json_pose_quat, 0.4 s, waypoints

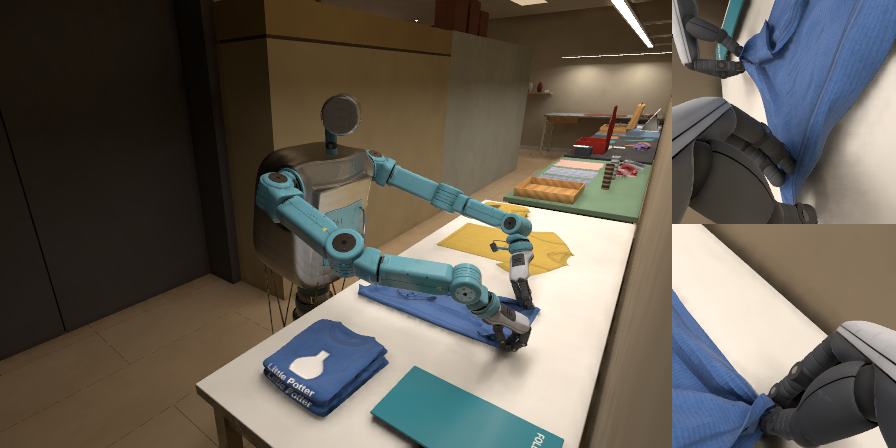R 723 -98 822, -5 25 -97, 94 34 4, 0, tips 14 40 125, 22 50 126, 6 45 124. L 708 140 823, 42 5 -91, -14 99 0, 28, tips 15 -25 125, 21 -68 126, 4 -69 125. Base. Camera 899 -950 1413, -60 73 -34, 77 63 -1
{"right": {"position": [0.723, -0.098, 0.822], "rotation": [0.096, -0.568, -0.813, -0.089], "gripper": 0.000, "thumb": [0.014, 0.040, 0.125], "index": [0.022, 0.050, 0.126], "middle": [0.006, 0.045, 0.124]}, "left": {"position": [0.708, 0.140, 0.823], "rotation": [0.217, -0.068, 0.974, 0.013], "gripper": 0.028, "thumb": [0.015, -0.025, 0.125], "index": [0.021, -0.068, 0.126], "middle": [0.004, -0.069, 0.125]}, "base": [0.000, 0.000, 0.000]}

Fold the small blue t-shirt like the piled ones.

{"right": {"thumb": [0.020, 0.074, 0.108], "index": [0.018, 0.027, 0.113], "middle": [0.005, 0.037, 0.119]}, "left": {"position": [0.708, 0.140, 0.819], "gripper": 0.026, "thumb": [0.015, -0.028, 0.125], "index": [0.021, -0.066, 0.126], "middle": [0.004, -0.067, 0.125]}}
